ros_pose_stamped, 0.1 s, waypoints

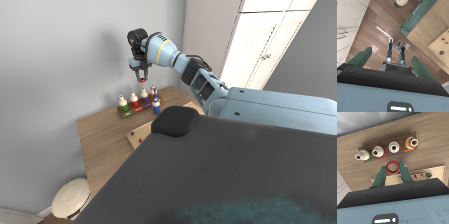R 540 -550 1109, 12 -6 -99, -41 -91 1, 37. L 341 132 1274, 0 0 -100, 0 -100 0, 110. Base. Head -60 42. Camera 91 -73 1421, 37 -64 -67, -87 -50 0
right_pose: {position: {x: 0.5402, y: -0.5502, z: 1.1090}, orientation: {x: 0.976, y: -0.209, z: 0.065, w: 0.017}}
right_gripper: {position: 0.0367}
left_pose: {position: {x: 0.3406, y: 0.1317, z: 1.2742}, orientation: {x: -1.000, y: -0.001, z: 0.000, w: 0.000}}
left_gripper: {position: 0.1100}
base: {forward: 0.0000, left: 0.0000, turn_left: 0.000}
head: {pan: -1.049, tilt: 0.732}

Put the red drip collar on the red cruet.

right_pose: {position: {x: 0.6004, y: -0.5133, z: 1.0832}, orientation: {x: 0.976, y: -0.208, z: 0.064, w: 0.015}}
right_gripper: {position: 0.0000}
left_pose: {position: {x: 0.3408, y: 0.1317, z: 1.2740}, orientation: {x: -1.000, y: 0.000, z: 0.000, w: -0.001}}
base: {forward: 0.0002, left: 0.0001, turn_left: -0.001}
head: {pan: -1.044, tilt: 0.732}
